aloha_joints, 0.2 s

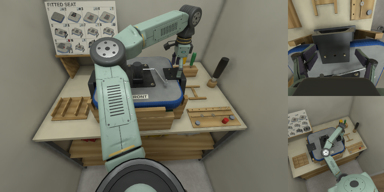R joints -18 111 87 76 70 97 -144, 763 -220 960, 0 -1 -100, -99 11 0, 107. Torso joints 599. Base. Head -4 47. Camera 236 -5 1328, 68 -5 -73, -7 -100 0
[-0.318, 1.937, 1.523, 1.331, 1.222, 1.694, -2.507, 0.89, 0.599, 0.000, 0.000, 0.000, -0.069, 0.820]

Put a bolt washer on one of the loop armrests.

[-0.292, 1.944, 1.486, 1.359, 1.217, 1.720, -2.312, 0.56, 0.599, 0.000, 0.000, 0.000, -0.070, 0.819]
